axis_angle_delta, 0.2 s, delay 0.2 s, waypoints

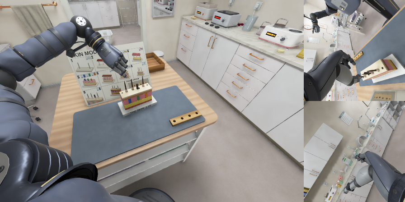R 374 -474 523, 98 -20 0, -20 -97 -11, 96, tips 15 -12 123, 21 106 124, 4 106 125, -13 107 122, -28 104 102. L 490 352 254, 42 -23 -87, 48 88 0, 22, tips 15 -21 124, 16 -72 125, 6 -44 73, -10 -40 65, -21 -39 59. Base. Head 25 47. Camera 122 34 560, 62 29 -73, 42 -91 0

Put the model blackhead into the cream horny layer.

right position: 0.1 -0.1 0.0
left position: 4.7 -0.7 -2.5; rotation: 0.01 0.03 -1.00 15.6; gripper: 1.7; thumb: 0.0 -0.1 0.1; index: 0.0 0.4 0.0; middle: 0.0 0.0 0.1; ring: 0.0 0.0 0.1; little: 0.0 0.0 0.1
head: -0.1 0.0
